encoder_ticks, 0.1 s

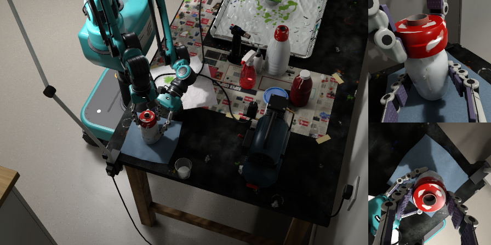R joints 45 18 145 -1 84 -168, 326 -483 126, 6 -9 -99, -84 -55 0, 65. L joints -50 70 157 67 58 103, 329 -483 45, -25 -91 -34, -96 27 0, 66. Torso joints 127. Camera 847 -1361 1568, -22 52 -83, 94 34 -4
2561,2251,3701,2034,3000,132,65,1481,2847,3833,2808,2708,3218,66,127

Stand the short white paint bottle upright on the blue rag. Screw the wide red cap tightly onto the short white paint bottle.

2561,2258,3703,2033,2999,132,52,1481,2848,3833,2807,2708,3219,52,126
